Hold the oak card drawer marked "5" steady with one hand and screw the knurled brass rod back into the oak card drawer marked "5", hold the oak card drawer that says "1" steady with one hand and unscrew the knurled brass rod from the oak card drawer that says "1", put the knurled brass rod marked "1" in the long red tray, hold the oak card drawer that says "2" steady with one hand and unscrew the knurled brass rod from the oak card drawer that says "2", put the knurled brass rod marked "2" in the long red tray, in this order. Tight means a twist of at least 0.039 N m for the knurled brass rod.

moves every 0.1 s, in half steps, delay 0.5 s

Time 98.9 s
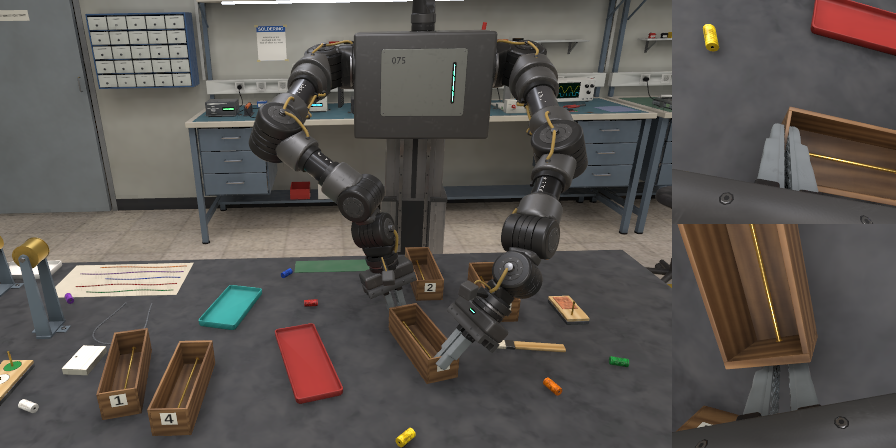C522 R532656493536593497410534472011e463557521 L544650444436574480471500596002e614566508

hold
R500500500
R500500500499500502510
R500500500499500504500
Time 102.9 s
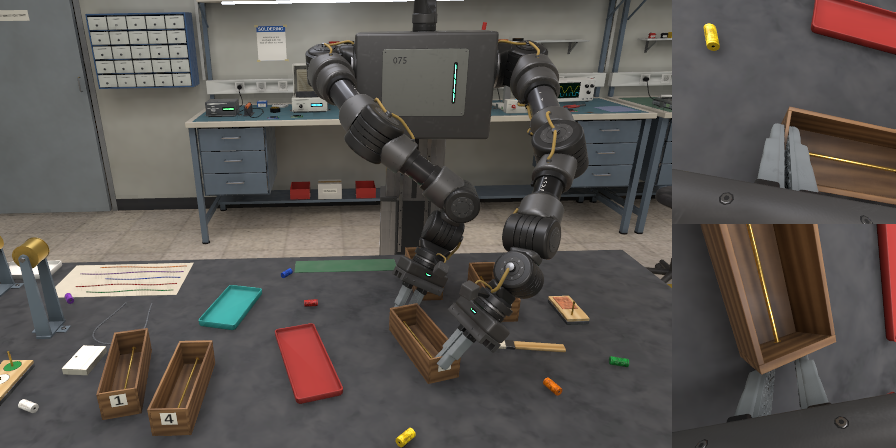C522 R532656492455585472418448475020e519558521 L545650444436574481471500596002e614566508

R500498500527500410500
R501498498517500440500
R503498499508500469511
R504498501503500490500
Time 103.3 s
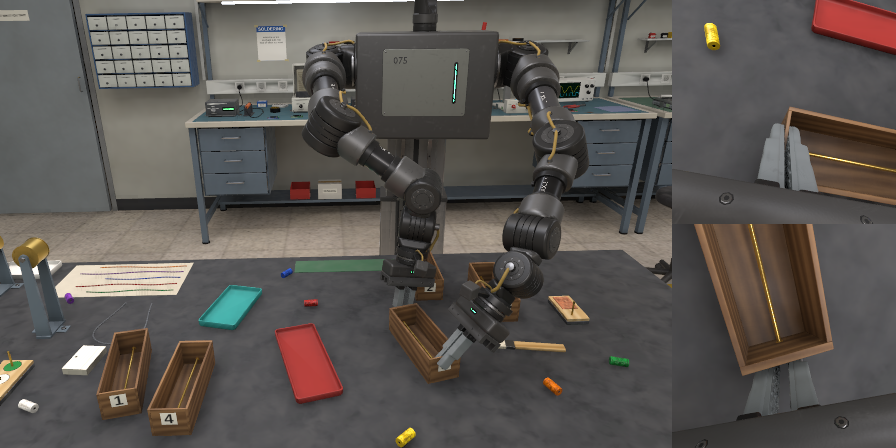C522 R532656493501599487404497471011e477554516 L545650444436574480471500596002e614566508

R502500501495502515500
R499500502488500543500e553462466
R499502502479500571500
R498502499472500594500
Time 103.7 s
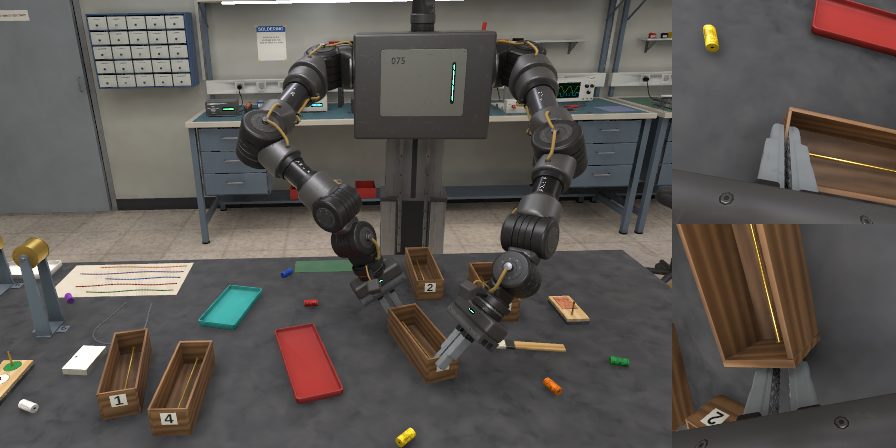C522 R532656493549587501416548474010e457561524 L544650444436574480471500596002e614566508

R499500497466500605500
R496496494466498607500
R497492497471498590500
R500492500480500561500
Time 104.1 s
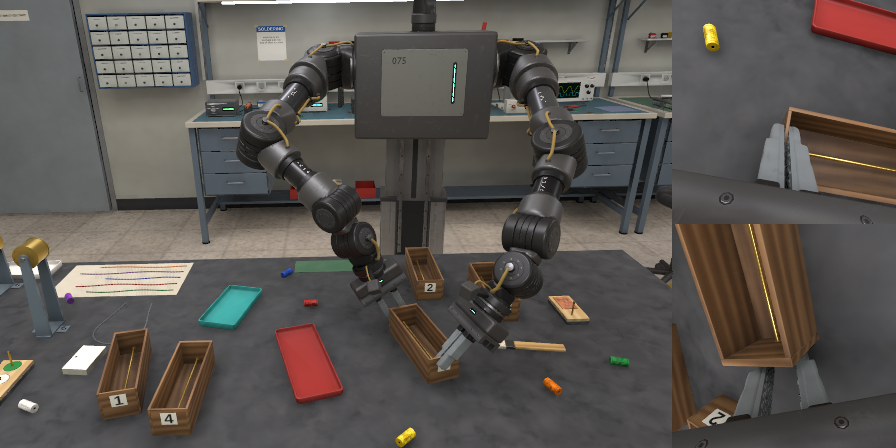C522 R532656493543590499413541474021e459560523 L544650444436574481471500596002e614566508

R498494499488502532479
R497498501
R496502501504500487500
R499502502513500458500
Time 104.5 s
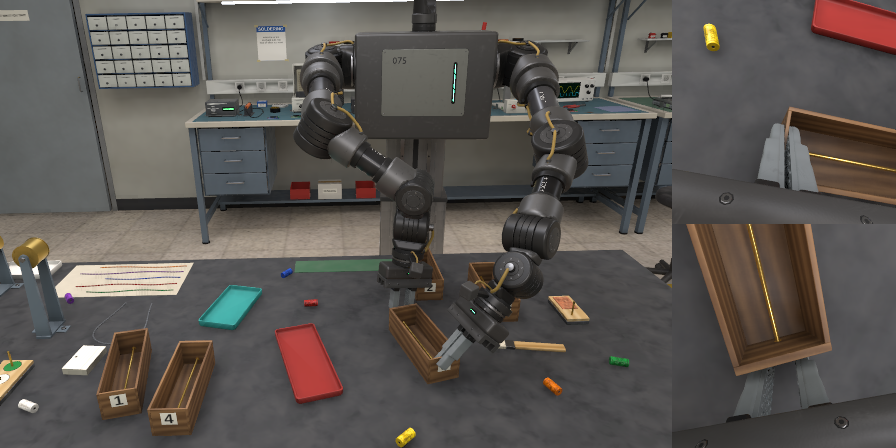C522 R532657493473594478410467472021e508555517 L545650444435574481471500596002e614566508

R499504502523500430500e315462460
R501504504530500407500
R503502505534500395500
R503500503534502393500
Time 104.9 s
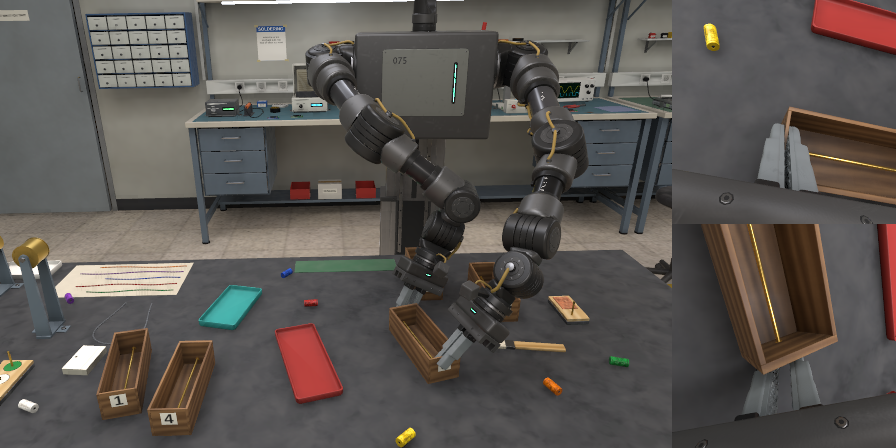C522 R532656493455585472418449475011e519558521 L545650444436574481471500596002e614566508

R502498501527500410500
R501498498518500438500
R503498499508500469510
R502498501503500490500
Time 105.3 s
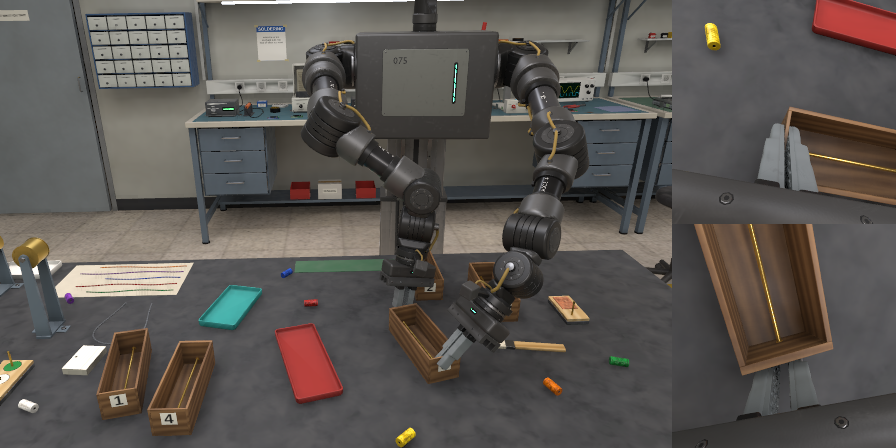C522 R532656493493598483405488471011e489552515 L545650444436574480471500596002e614566508

R502500501495500515500
R499502502488500544500
R502502501479500571500
R499502502472500594500e673446444
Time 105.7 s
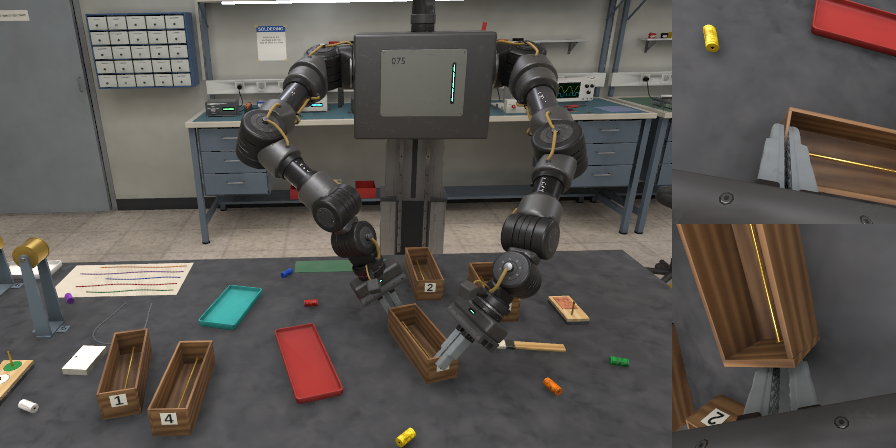C522 R532656493550587501416548474011e457561524 L544650444436574480471500596002e614566508

R498500499466500605500
R496496494466498607500
R497492495471500590500
R501490498479500560500
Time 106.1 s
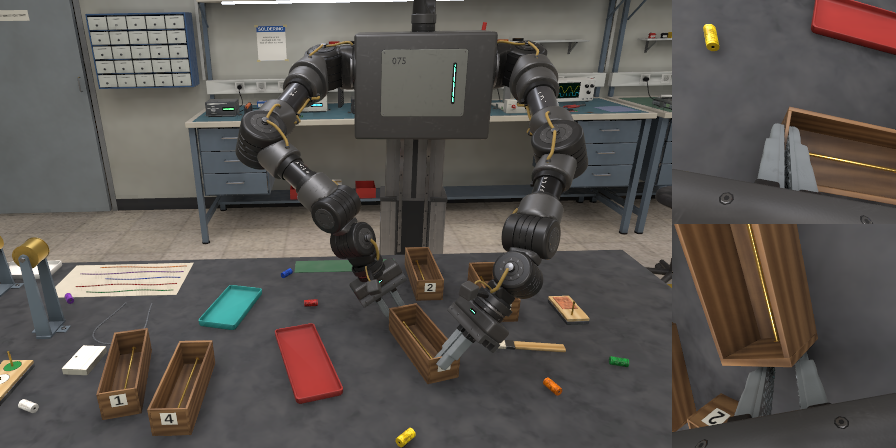C522 R532656493543590499413541474021e459560523 L544650444436574481471500596002e614566508

R498494499488500532479
hold
R496502501504500487500
R499504502513500458500
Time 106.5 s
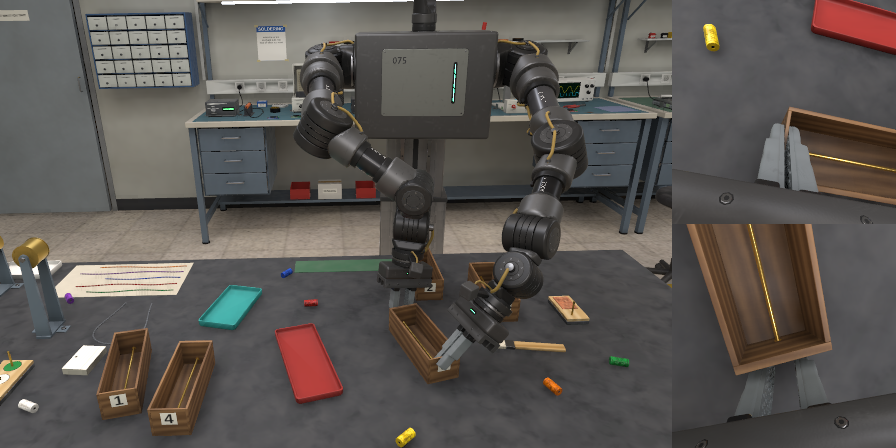C522 R532657493473594478410467472021e509555517 L545650444435574481471500596002e614566508

R499504502523502430500
R503504505530502407500
R503502505534500395500
R503500503535500391500e282540550
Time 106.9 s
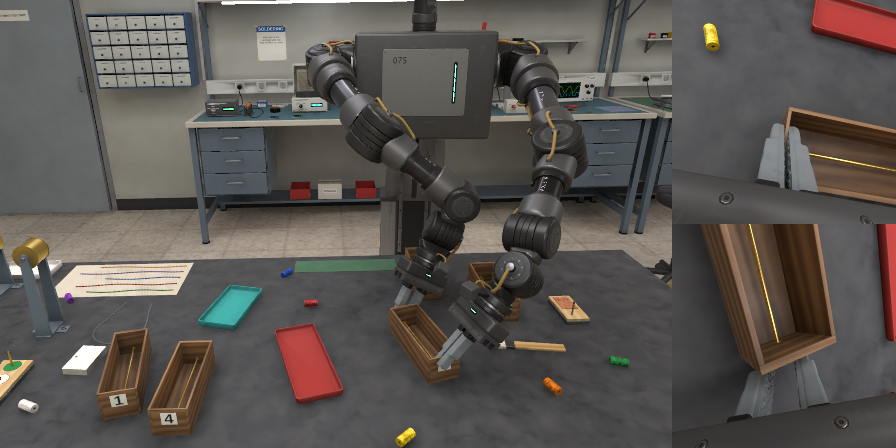C522 R532656492455585472418448475018e519558521 L545650444436574481471500596002e614566508

R502498501527500408500
R501498498517500440500
R502498501508500467500
hold
